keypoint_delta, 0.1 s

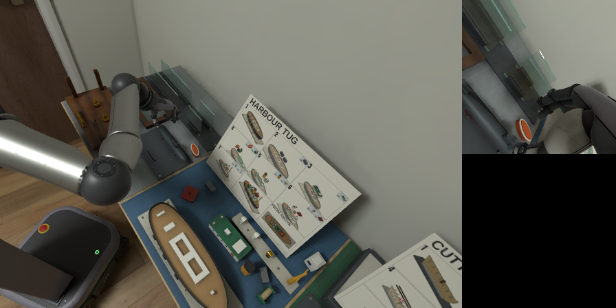R -125 631 573, 9 99 -11, 78 0 62, 42, tips 12 12 104, 20 66 105, 5 67 105, -8 34 55. Base. Camera 1565, 12 80 59, 99 -15 0

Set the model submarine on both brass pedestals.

R509534499503499498502499498t500500500r500500499 B500500500
